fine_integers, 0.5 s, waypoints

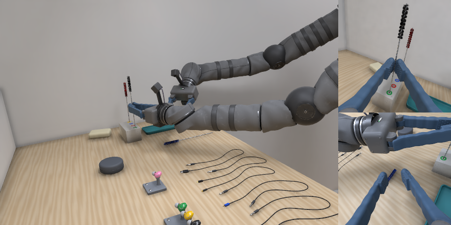R 723 16 69, 18 84 -52, 98 -21 0, 30. L 856 42 127, 88 -48 1, -48 -88 1, 1. Camera 418 993 394, 29 -92 -28, -96 -28 -10
72346,1608,6949,-17905,-14513,-10057,3000,85613,4203,12735,19305,-4901,19442,130

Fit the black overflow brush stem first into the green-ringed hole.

72352,1598,6948,-17906,-14511,-10057,3000,85631,4205,11151,19298,-4892,19430,36
